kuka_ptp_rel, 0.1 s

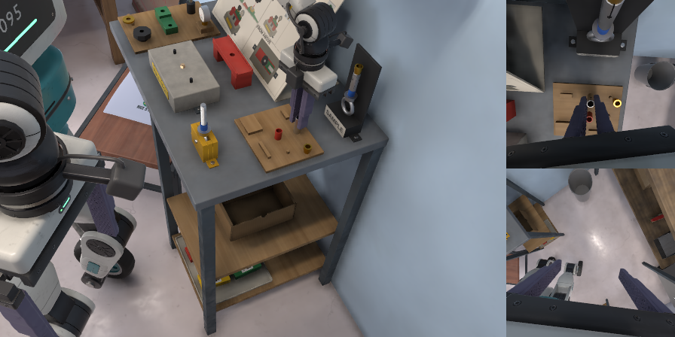R joints -15 137 27 112 -46 79 -144, 377 -285 334, 0 0 -100, 0 -100 0, 128. L joints 96 43 -120 76 -79 65 81, 539 324 50, 0 0 -100, 79 -61 0, 16. Torso joints 372. Base. Camera 599 -476 831, -12 62 -77, 96 26 6

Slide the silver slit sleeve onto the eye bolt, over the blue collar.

L: PTP_REL {A1 0.94, A2 0.36, A3 0.17, A4 0.60, A5 0.13, A6 0.88, A7 0.64}
L: GRIP(12.2)
